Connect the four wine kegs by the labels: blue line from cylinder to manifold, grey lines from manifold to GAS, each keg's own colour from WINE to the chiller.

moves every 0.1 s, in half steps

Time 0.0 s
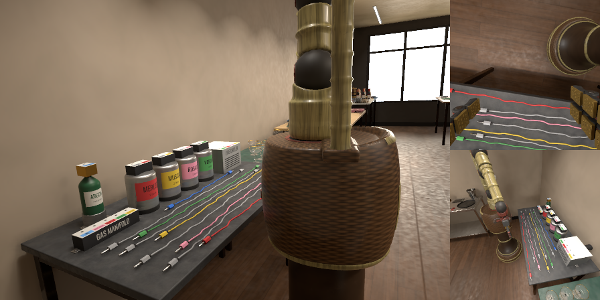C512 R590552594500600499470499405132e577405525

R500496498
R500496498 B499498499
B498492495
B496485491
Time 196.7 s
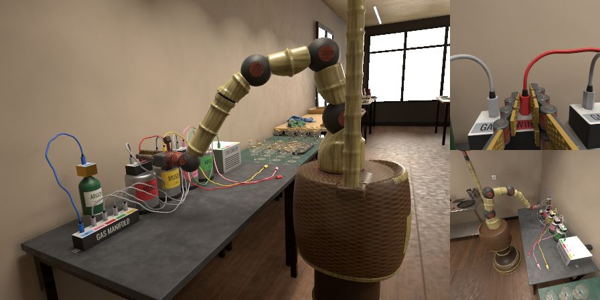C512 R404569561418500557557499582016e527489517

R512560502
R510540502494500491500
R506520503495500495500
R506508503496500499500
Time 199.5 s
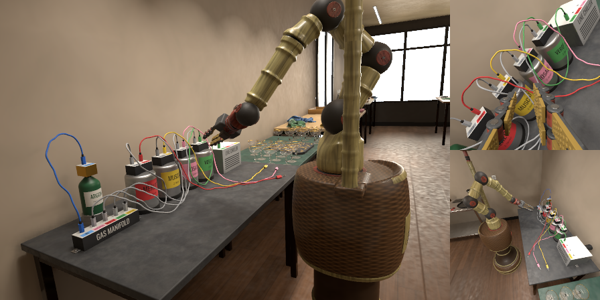C512 R482551555449540576577562519028e589447509

R581476549466550528500
R577478548468550531500
R575482548470550531500
R572484550470550531500
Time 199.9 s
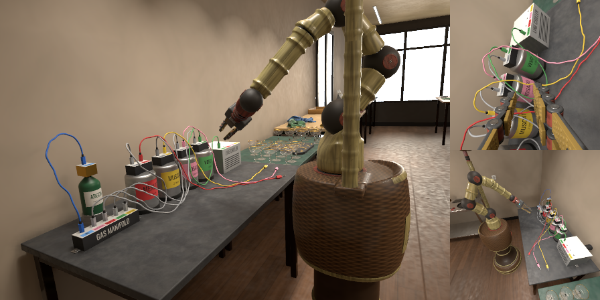C512 R499548565467550580560577478028e600445510

R570490551472552532500
R566490551474552532500
R562494550476554530500
R562498550476554530500
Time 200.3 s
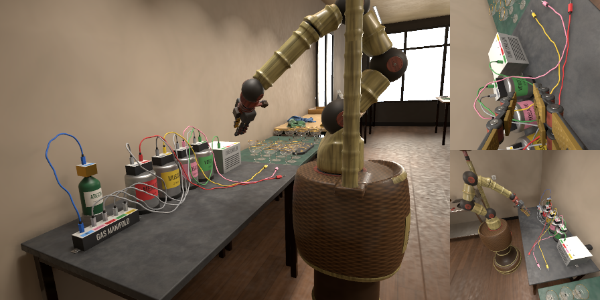C512 R513547575484560578527579445028e607444509

R560502550478554531500
R558502551481554529500
R556506551483556527500
R554508552483556527500
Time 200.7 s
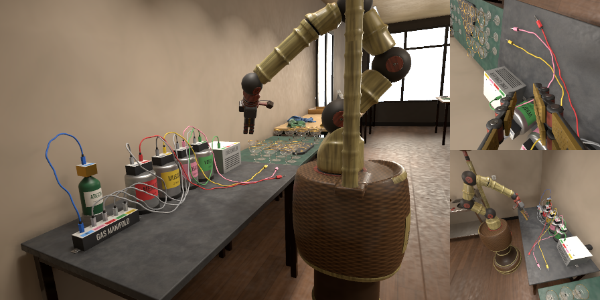C512 R525548586500570572485571431028e607443507

R552512552485556528500
R550512552485556528500
R548518551487556528500
R545518553489556528500
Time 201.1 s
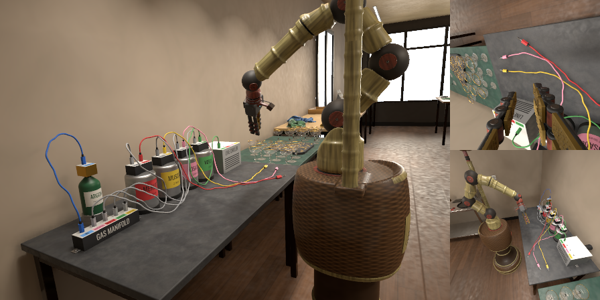C512 R535552597512579560444555438028e603443508

R545522553489558526500
R545524553489558526500
R543526553491556527500
R541528552491556527500
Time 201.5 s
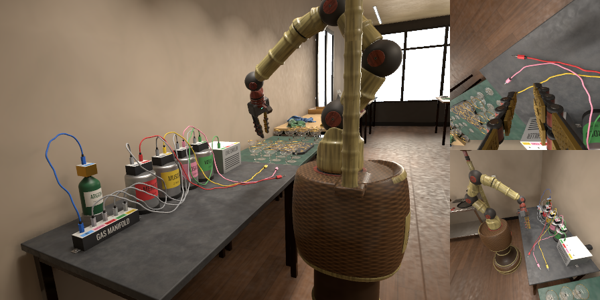C512 R544558608518587546414537465028e596443514

R539530552491558525500
R539536552493558525500
R538542550493556525500
R537546545493558525500
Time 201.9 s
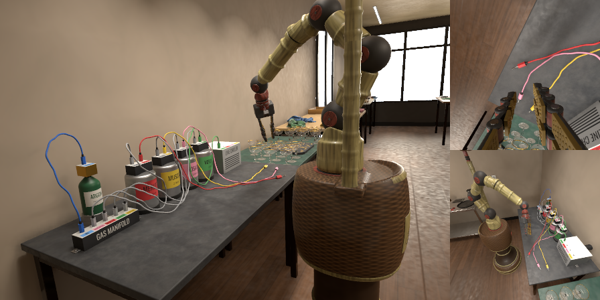C512 R552566619518593532402518504028e590445524

R535552543494558523500
R533558541492558523500
R530566536492558523500
R525572531492558521500
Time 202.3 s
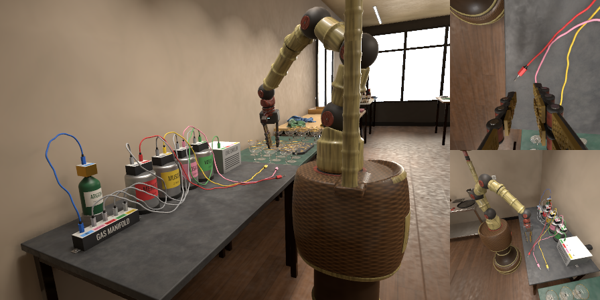C512 R558579628513597519411503545028e586450539

R520576524492558521500
R517580519492558521500
R512582512491558519500
R507582507491556517500
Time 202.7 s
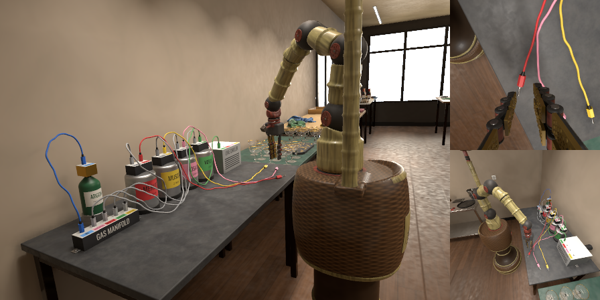C512 R562597633504600507439497579028e585459554

R504572503492542511500
R502558498495526507500
R501544496495514503500
R501534496
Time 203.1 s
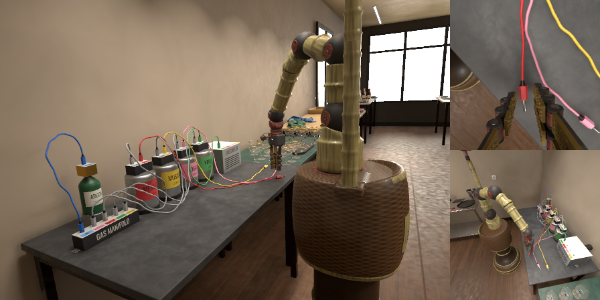C512 R562611634500600501459499591028e584466563

R501518496498500500500
hold
R500496498
hold
hold
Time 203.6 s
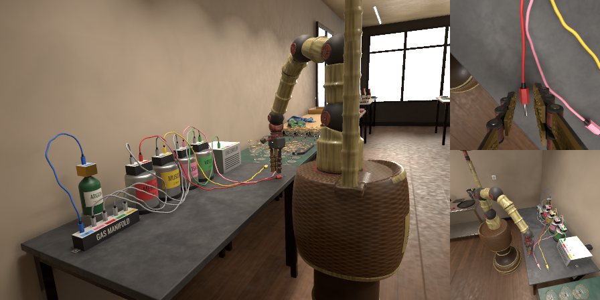C512 R562614634500600500459500591028e583468565

hold
hold
R499496496
hold
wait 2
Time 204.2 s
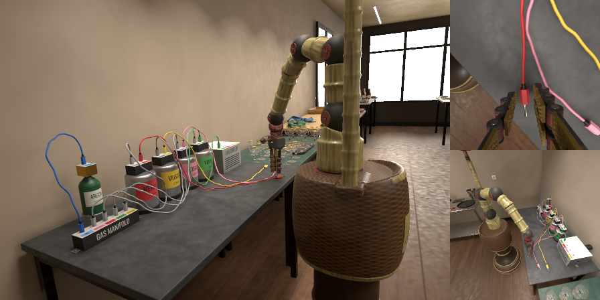C512 R562614633500600500459500591028e583468565

R501518496500496500500
R503540494500492500500
R503542494
R500526498502498500500
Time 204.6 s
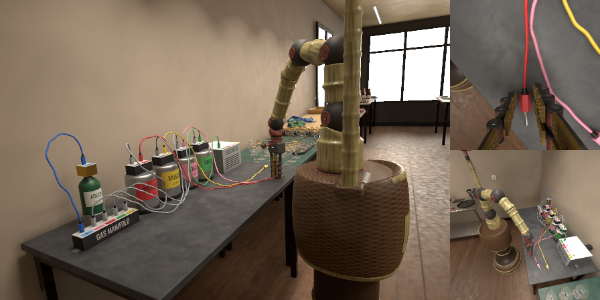C512 R562621633500600500456500590028e582472568

R501512496
R501504494
R500500498
hold
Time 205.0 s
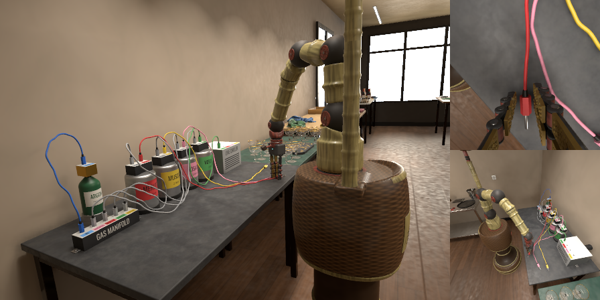C512 R562623633500600500456500590028e582473569

R500496498500500500472
R500496498
hold
hold
hold
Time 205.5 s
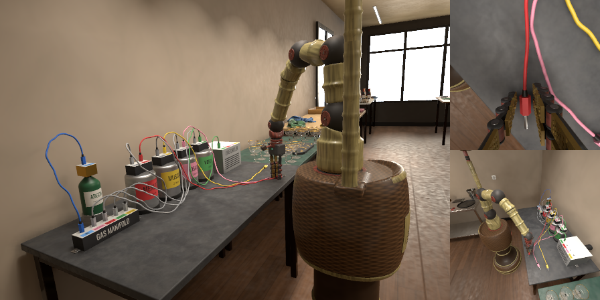C512 R562623633500600500456500590023e582473569

hold
hold
hold
hold
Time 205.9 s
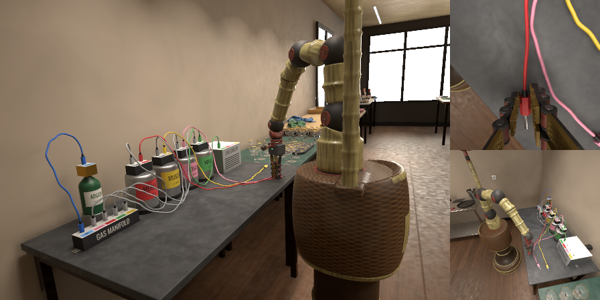C512 R562623633500600500456500590016e582473569

hold
hold
hold
hold
